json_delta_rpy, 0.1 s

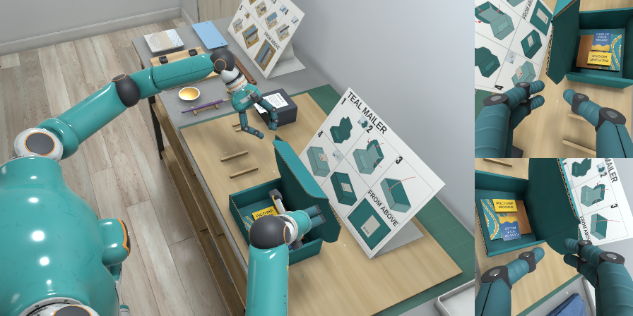R 574 -147 271, 61 38 -70, 79 -23 57, 25, tips 0 -22 145, 12 21 146, -12 21 147. L 652 205 227, 34 -53 -77, -94 -18 -29, 25, tips 0 22 146, 12 -21 147, -12 -21 147. Base. Camera 211 -592 1091, 27 62 -74, 92 -40 0

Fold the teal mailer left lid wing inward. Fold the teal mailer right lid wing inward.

{"right": {"position": {"x": 10.9, "y": -12.7, "z": -7.7}, "rotation": {"roll": 1.7, "pitch": 3.4, "yaw": 1.6}}, "left": {"position": {"x": 4.4, "y": -1.5, "z": 0.1}}}
